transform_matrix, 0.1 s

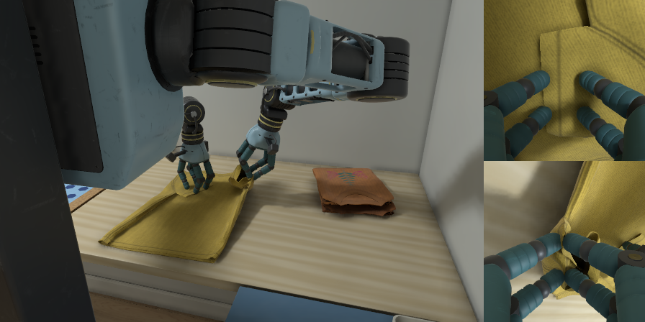R 499 -142 87, 0 34 -94, -47 83 31, 0, tips 19 -9 128, 19 6 127, -19 7 128, -19 -8 128. L 514 25 19, 0 0 -100, 46 89 0, 24, tips 19 20 131, 19 -20 131, -19 -19 131, -19 20 131. Base. Camera -325 -361 465, 89 26 -38, 27 -96 -2
right matrix: -0.884 -0.468 -0.005 0.499 -0.441 0.829 0.345 -0.142 -0.157 0.307 -0.939 0.087; gripper: 0.000; thumb: 0.019 -0.009 0.128; index: 0.019 0.006 0.127; middle: -0.019 0.007 0.128; ring: -0.019 -0.008 0.128
left matrix: -0.888 0.461 0.005 0.514 0.461 0.888 0.003 0.025 -0.003 0.004 -1.000 0.019; gripper: 0.024; thumb: 0.019 0.020 0.131; index: 0.019 -0.020 0.131; middle: -0.019 -0.019 0.131; ring: -0.019 0.020 0.131
base: 0.000 0.000 0.000

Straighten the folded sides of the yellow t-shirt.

right matrix: -0.884 -0.467 -0.005 0.499 -0.440 0.829 0.345 -0.142 -0.157 0.307 -0.939 0.087; thumb: 0.019 0.015 0.113; index: 0.019 -0.027 0.102; middle: -0.019 -0.028 0.101; ring: -0.019 0.026 0.102
left matrix: -0.888 0.461 0.004 0.514 0.461 0.888 0.002 0.025 -0.003 0.004 -1.000 0.019; gripper: 0.000; thumb: 0.019 0.008 0.126; index: 0.019 -0.002 0.124; middle: -0.019 -0.001 0.123; ring: -0.019 0.001 0.124
